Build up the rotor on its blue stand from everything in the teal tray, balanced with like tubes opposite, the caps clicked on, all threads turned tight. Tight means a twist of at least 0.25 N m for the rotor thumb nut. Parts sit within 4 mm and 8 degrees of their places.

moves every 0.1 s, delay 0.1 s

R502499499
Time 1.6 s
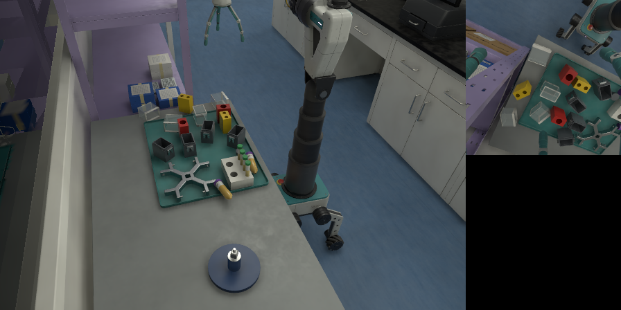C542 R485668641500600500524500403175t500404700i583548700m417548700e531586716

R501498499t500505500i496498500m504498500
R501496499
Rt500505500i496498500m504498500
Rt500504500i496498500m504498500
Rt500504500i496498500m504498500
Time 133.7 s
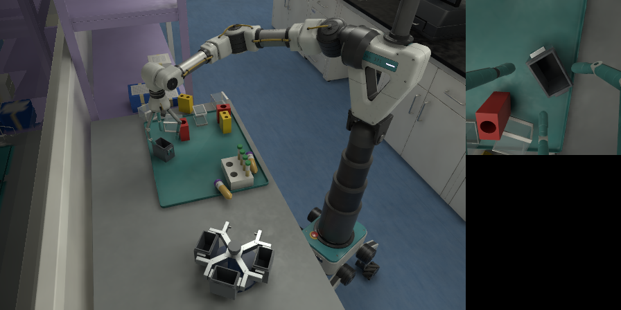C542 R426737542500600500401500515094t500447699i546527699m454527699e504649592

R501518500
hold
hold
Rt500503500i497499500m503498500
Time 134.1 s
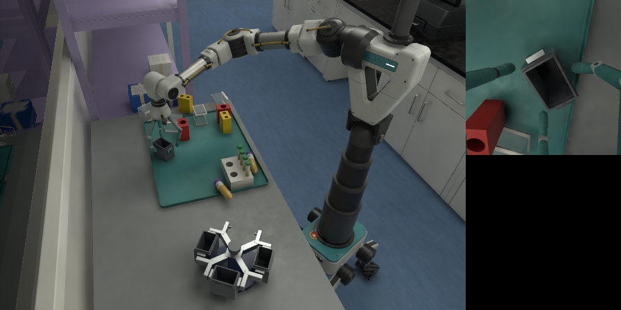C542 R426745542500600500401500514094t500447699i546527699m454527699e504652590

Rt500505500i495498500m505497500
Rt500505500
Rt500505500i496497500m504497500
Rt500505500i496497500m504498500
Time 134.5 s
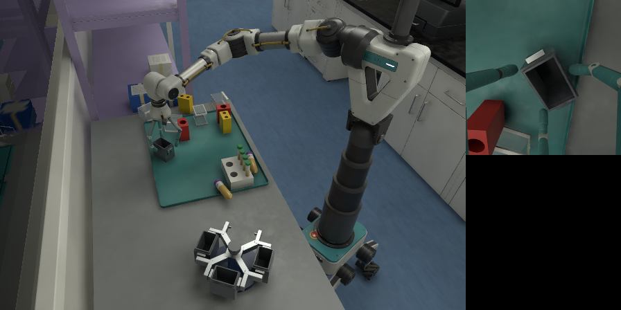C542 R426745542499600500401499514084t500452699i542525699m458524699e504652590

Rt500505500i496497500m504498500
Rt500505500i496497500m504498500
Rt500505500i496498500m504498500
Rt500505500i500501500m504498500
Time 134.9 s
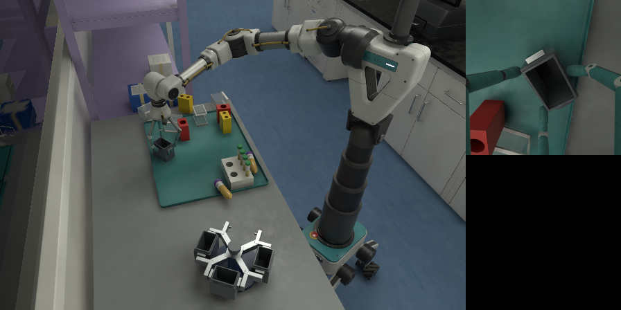C542 R426745542499600500401499514073t500458699i539522699m463521699e504652590

R502498500501500500500t500505500m504498500
Rt500499500m504498500
Rt500498500m504498500
Rm504498500
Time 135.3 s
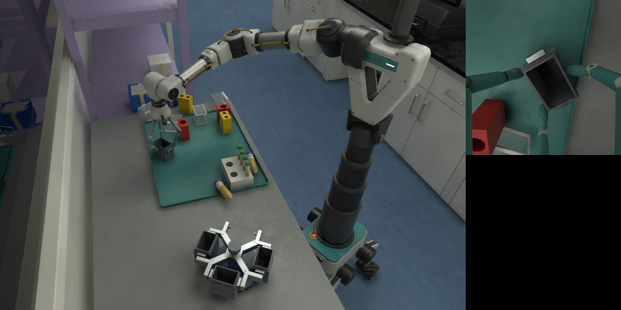C542 R426745542500600501401499514070t500460700i540523699m466519699e504652590

Rm505498500
Ri500499500m505498500
Rm505498500
Rm505498500
Rt500504500i495497500m505498499
Rt500512498i485492498m514493496
Rt500519496i476487495m523488493
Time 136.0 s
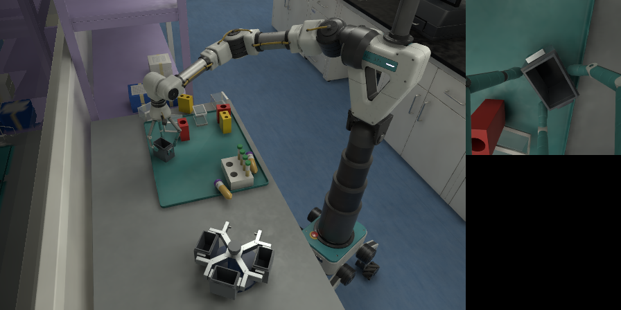C542 R426745542500600501401499514067t500460700i540523700m469516700e504653590

R503496499t500518495i474485494m525488492
R505483496t500517496i469482493m524492494
R509470491i470481493m520499496
R519463476499498500500t500511498i471480493m519504497
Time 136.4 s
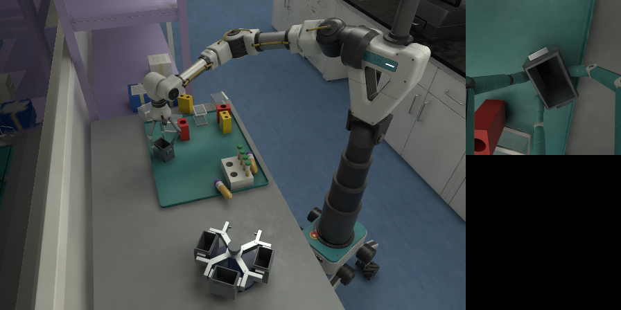C542 R426744542500600501401500514050t500472697i539524700m479503696e504652590

R530465462499496500500m519506497
R538473450500495500500i471479493m520506496
R541480445500495500500e496500492
R543484444500495500500t500508498m520506495
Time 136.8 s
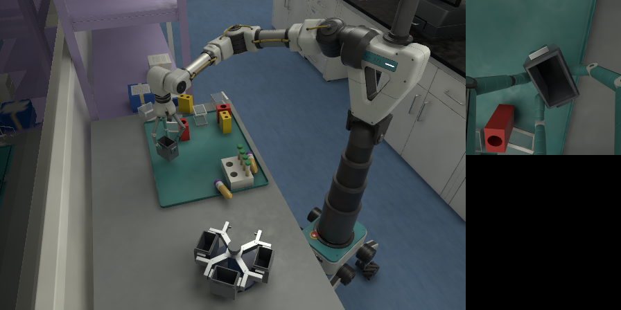C542 R434733531499600500401499511049t500474697i541523700m480505697e504649592

R543485445500495500500
R543485445500495500500t501507499i468481492m520506495
R543486444499494499500
R543485444499494499500t500509498i466483492m516494494
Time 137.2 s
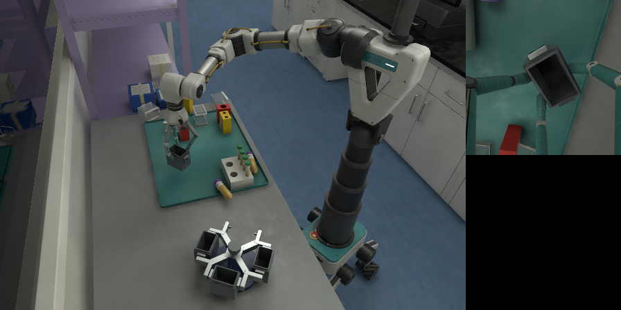C542 R449729512499600501400499505049t500475697i543522700m482507697e502651587

R543485444499495499500
R543485445500495500500e491508467
R543485444500495500500t500509497i469481493m517500495e492508465
R543485444500495500500t500510497i471479493m518503496e492507461
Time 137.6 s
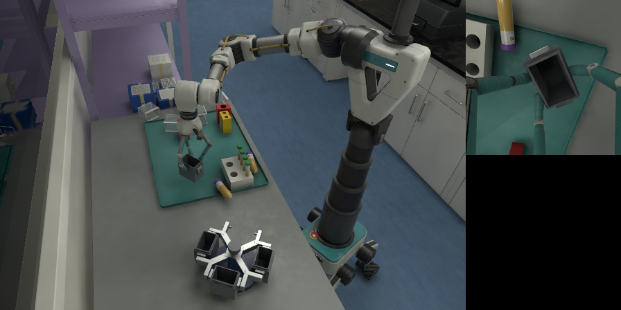C542 R463724493500600500400500498048t500475697i540524700m481502696e499655577

R543486445499495500500
R543485445499495500500t500509498i471478493m518503496
R543486445499495500500
R542485445500495500500
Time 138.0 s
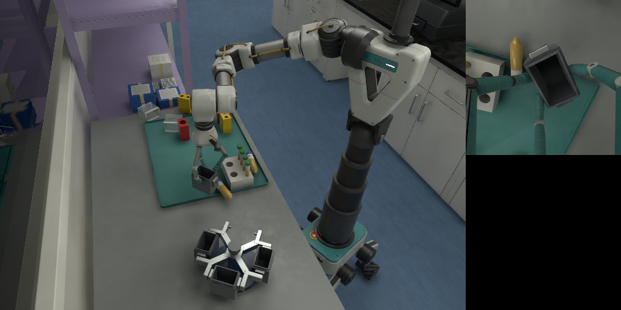C542 R478720473500600500400500492047t500476697i542523700m482503696e497658562

R542486445500495500500m517504496
R542485444500495500500e501499447
R543485445499495500500e500488448
R543485445499494500500e502485448
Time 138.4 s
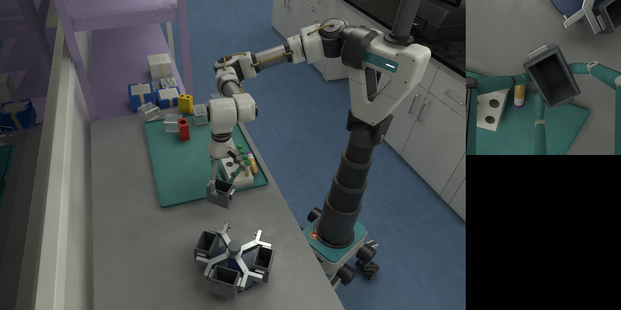C542 R492716454500600500401500486047t500476697i543522700m483504696e497660544

R541486447499495500500e506489448
R536488455499496500500e508493455
R528491466499497500500i468480493m517504496e506491466
R517493480e502490482
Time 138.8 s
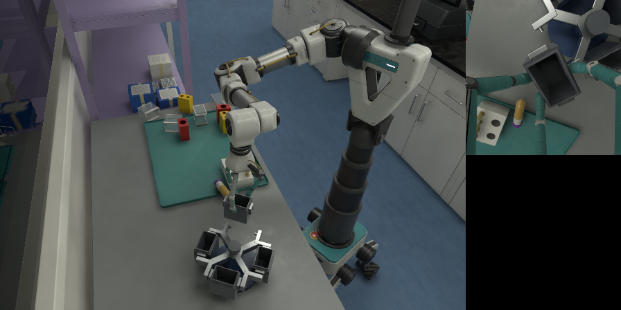C542 R506712435500600500402500480047t500476697i543522700m483504696e499656525

hold
hold
hold
hold
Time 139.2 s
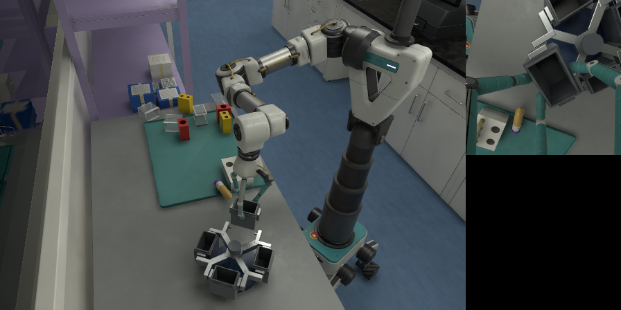C542 R510711430500600500402500478047t500476697i544521700m483505696e499653520

hold
Ri467480492m517505496
R501498501
Ri465484492m514496495
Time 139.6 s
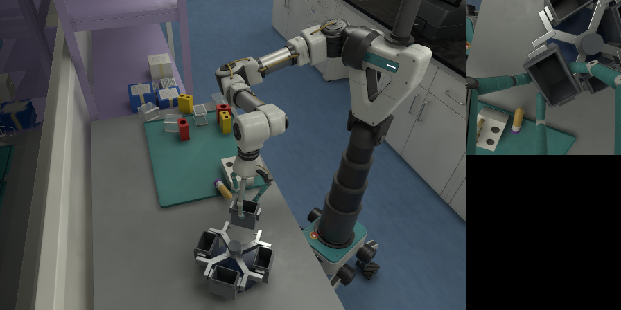C542 R510711430500600500402500478047t500476697i544521700m484505696e499653521

hold
hold
Ri470480493m517500495
Ri472478494m518503496
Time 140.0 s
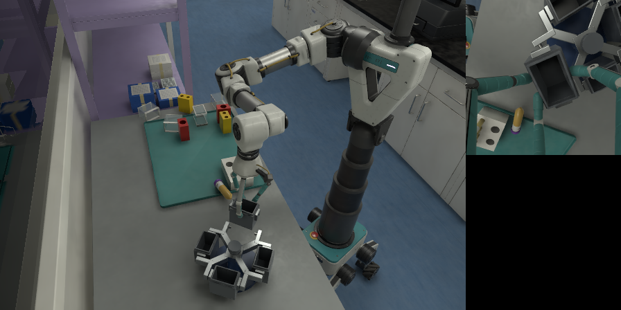C542 R510711431500600500402500478047t500476697i540525700m482501696e499653521

R501504500500497500500i473477494
R499516500500493499500
R498531500500491499500i469479493m516503496
R498543500499492499500
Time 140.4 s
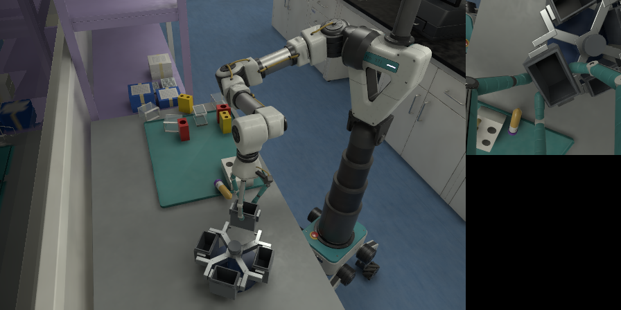C542 R510714431501600500404501474047t500476697i544522700m484503696e499654521

R499546500499494500500
R501542501499497500500
R502535501
R506533500t500504499i472472492m518502495
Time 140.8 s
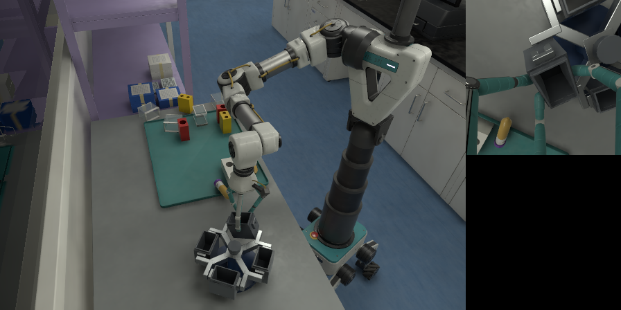C542 R507729431501600499405501468045t500480696i540528700m483503696e501661523

R507526499i474469492m518504495
R505519498m517508497
Rt500505499i472474493m516511498
Rt500506499i466483493m512503498
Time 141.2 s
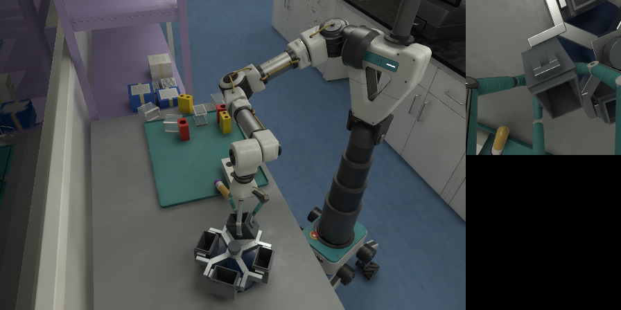C542 R508735431501600498405500468044t500478696i543522699m485499694e502665523

hold
hold
R503491499e497492499
R503473499
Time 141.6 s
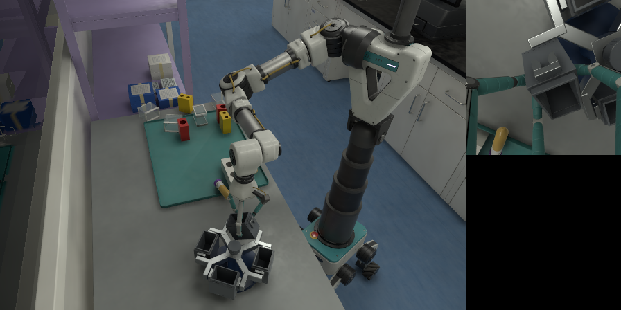C542 R508735431501600498406500467044t500478696i541524699m484498694e502665523

R503452499
R503437500i471478493m514505497
R503440501
R502453501
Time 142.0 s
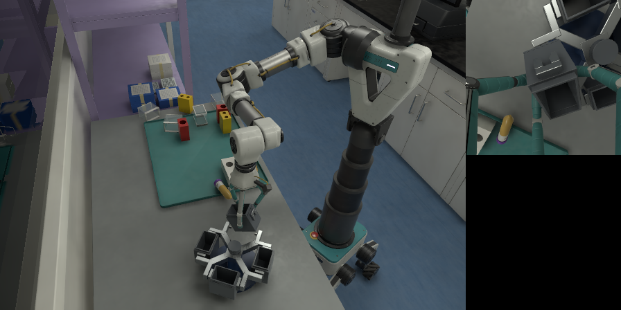C542 R509720430501600499405501467044t500478696i540525700m484497694e500659522

R501471500
hold
hold
Ri470478493m514506498
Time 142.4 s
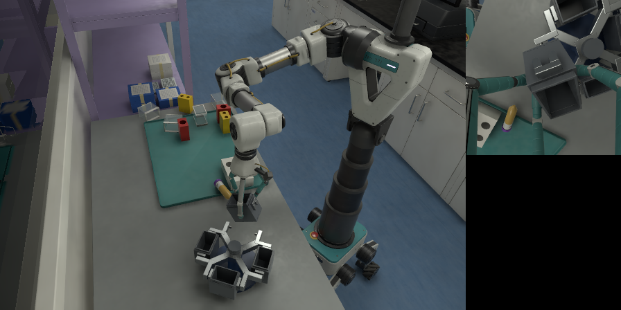C542 R509711430501600499405501467044t500478696i541525700m484497694e499654521

hold
R503499502
R510503512500500502500
R518508525501500504500e496505520
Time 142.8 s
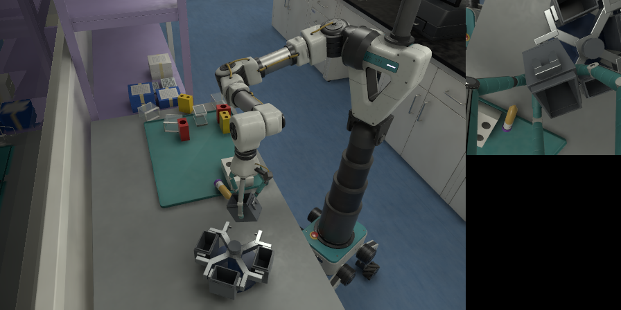C542 R509711431501600499405501468044t500478696i541524700m485497695e499654522

R528513539502500506500e495508529
R533516547502500507500
R535522550502500507500
R534529548502500508500e498510530
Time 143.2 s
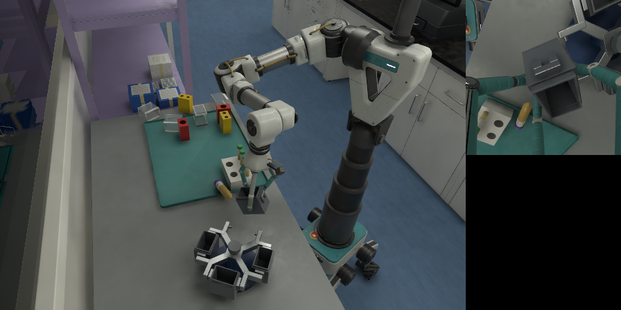C542 R517716444494600501406495467044t500478696i542524700m485497695e498656530

R529539541503500508500e499507522
R524545531503500508500e501511516
R517543521502500506500e505516509
R511535512501500504500e506517506
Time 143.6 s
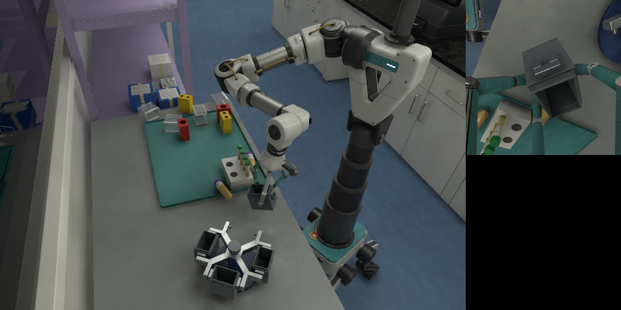C542 R526730458484599503407486467044t500478696i542523700m485497695e498660538

R506521506e503509505
Re501504502
R502501500500500501500
R501498500
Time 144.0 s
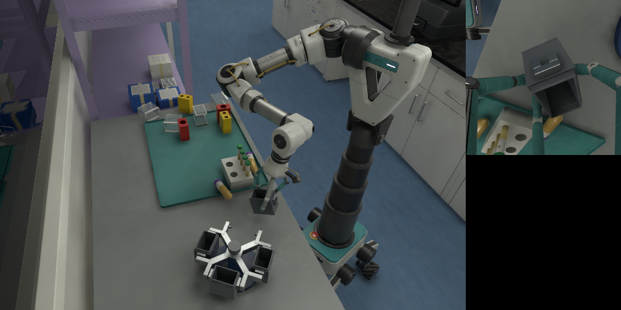C542 R527738460482598504407484467044t500477696i542523700m485497695e499665539

hold
R501499500
R501506500t500507498i470478493
R502514500
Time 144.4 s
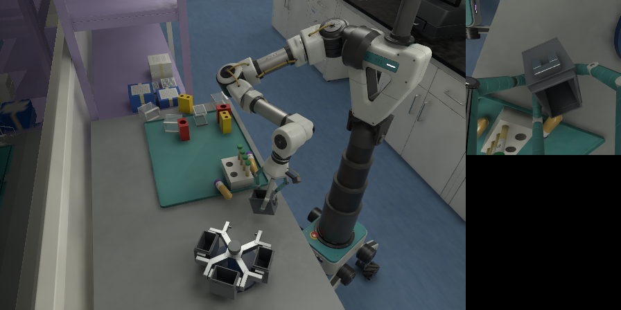C542 R527738460481598504407484467044t500477696i542523700m485497695e499665538

R502521500
R502523500i468480493
R501522500
R501519500
